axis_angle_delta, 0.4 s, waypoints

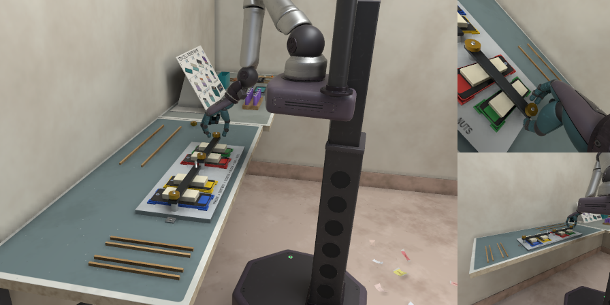R 367 -15 66, 0 0 -100, 92 39 -1, 40, tips 15 19 124, 23 74 125, 6 74 125, -10 40 66, -21 39 60. Base. Camera -136 1280 573, 30 -87 -39, -94 -33 1

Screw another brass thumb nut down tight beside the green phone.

position: 0.0 0.0 0.0; gripper: 3.0; thumb: 0.0 0.6 0.0; index: 0.0 -0.5 0.0; middle: 0.0 -0.5 0.0; ring: 0.0 0.0 0.0; little: 0.0 0.0 0.0
